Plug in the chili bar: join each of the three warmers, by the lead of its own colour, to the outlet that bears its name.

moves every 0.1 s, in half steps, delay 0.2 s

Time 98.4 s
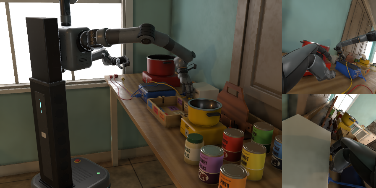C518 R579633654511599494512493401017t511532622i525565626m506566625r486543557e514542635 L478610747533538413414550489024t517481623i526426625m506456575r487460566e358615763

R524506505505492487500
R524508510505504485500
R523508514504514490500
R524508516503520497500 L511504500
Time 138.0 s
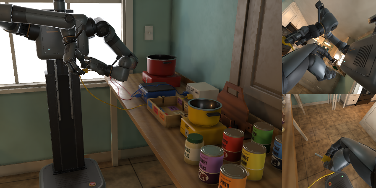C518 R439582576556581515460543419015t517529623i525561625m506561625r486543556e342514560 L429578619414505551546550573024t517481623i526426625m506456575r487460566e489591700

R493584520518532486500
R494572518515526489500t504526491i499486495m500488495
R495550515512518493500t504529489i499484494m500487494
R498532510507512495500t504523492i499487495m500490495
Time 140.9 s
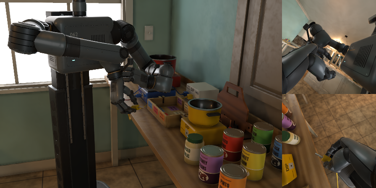C518 R501604521564572529463561430015t517529623i525561625m506560624r486543556e415529474 L482578556403505526524550583024t517481623i526426625m506456575r487460566e518591650

B499501533
R503500503 B500501551
B500501562
B500501568
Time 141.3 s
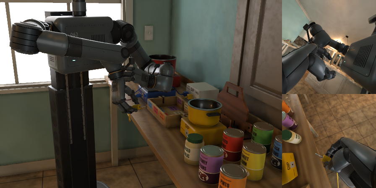C518 R503603526562571532468561428015t517529624i525561625m506560624r486543556e424529474 L483578560402505521520550584024t517481623i526426625m506456575r487460566e513591657

R501498502 L499500503 B500501571
B500501573
B499501571
B499501566
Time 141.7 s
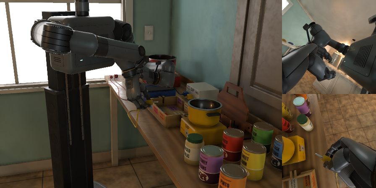C518 R517603542554571544483561423015t517529624i525561625m506560624r486543556e450529476 L490578571400505500503550586024t517481623i526426625m506456575r487460566e498591673

B500501557
R497500499 B500501544
B499501529
B499501513
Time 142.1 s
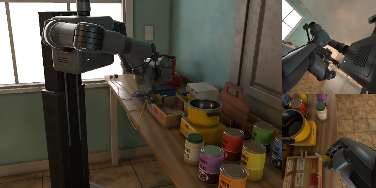C518 R526603560545572553498561421015t517529624i525561625m506560624r486543556e471529481 L493578584402505481486550585024t517481623i526426625m506456575r487460566e484591684

R498498496 L498498496
R498500496
R499500498
hold
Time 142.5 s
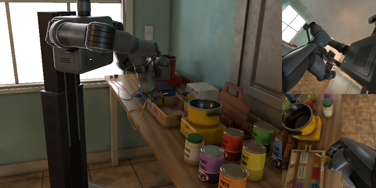C518 R526603563543571555501561421015t517529624i525561625m506560624r486543556e473529482 L494578586403505478483550585024t517481623i526426625m506456575r487460566e482591685

hold
R500506489501498502500 L510500494502502495500t500496500i500504500 B500500500
R502516473500494504500 L524502485505504487500t500495500i499505500
R507532449501488508500 L547504472508508477500
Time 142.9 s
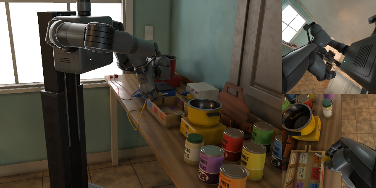C518 R526603563543571555501561421015t517529624i525561625m506560624r486543556e472529481 L494578585403505478484550585024t517481623i526426625m506456575r487460566e483591684

R510544431500482511500 L565504460512512467500t500496500i499505500
R510552416501478513500 L579506450515516457500t500497500i499505500
R510556409500476515500 L587506444515516453500t500497500i499505500
R510560405500476515500 L589506443513516449500t500496500i499505500
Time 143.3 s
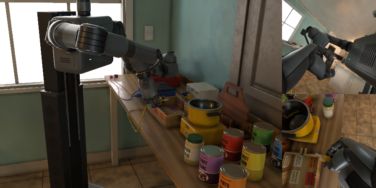C518 R528612549530574560506561421015t517529624i525561625m506560624r486543556e463532475 L507580578405530488503545589014t517476623i525433625m506456575r487460566e503590675

R511558407498476516500 L589506443511516448500t500496500i499505500
R509552414497478514500 L587508444511516448500t500496500i499505500
R508546425498480512500 L587508444509516449500t500496500i499506500
R505536446499486507500 L587508444506518448500t500496500i499506500
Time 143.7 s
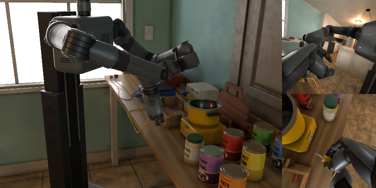C518 R529624531513577562511561422015t517529624i525561625m506560624r486543556e456536471 L525582567420559502526533591008t517472623i525439625m506456575r487460566e525581656

R503522466498490505500 L587508444504518446500t500496500i499506500
R502508484 L585510445504516446500t500496500i499506500
L583512446501516445500t500496500
L584512447498518444500t500496500i500503499
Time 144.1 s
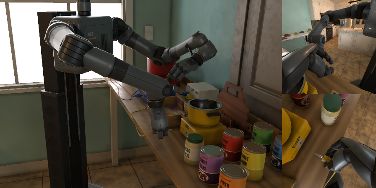C518 R530631521502578562515561423015t517529624i525561625m506560624r486543556e455538471 L545585555448584514547515587000t517467624i524446625m506456575r487460566e537569638

L584512447497518447500t500495500
L577512450497516451500t500495500i500501500e513450447
L567512457495514457500t500495500
Rt503523492i499488496m500491496 L548510469495510467500t501497499i500503499
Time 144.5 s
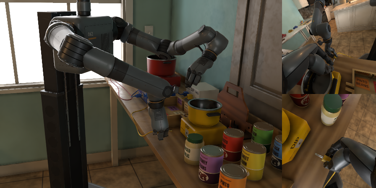C518 R530630521502578562515561422015t517529624i525561625m506560624r486543556e455538471 L564588544485597518560494580000t517463624i524449625m506456575r487460566e541557623

R499500503 L529508481498506479500t502485494i499516493m500500498r500500498
L514504492498502490500t502480492i498520490m500500497r500500497
Lt501489496i499511495
Lt502498499i500502499m500500497r500500497
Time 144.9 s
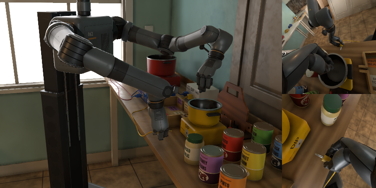C518 R530631521502578562515561422015t516529624i525561625m506561624r486543556e455538471 L574590538506598517563483576000t516459623i524450624m506456574r487460565e541554618

Lt502499499m500500497r500500497
R502500499 Lm500500497
R507502501 Li500503499m500500497r500499498
R516504502 Lr500499499
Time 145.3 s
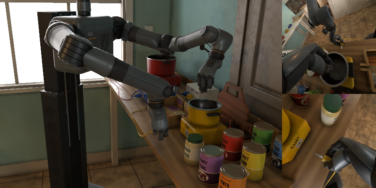C518 R530631521502578562515561422015t516529624i525561625m506561624r486543556e455539471 L575590538507598516563483576000t516460623i524450625m506456570r487459562e541554619

R529510503500498500500
R539514505 Lm500500501
R544514507 Lm500500501r500500501
R544512507
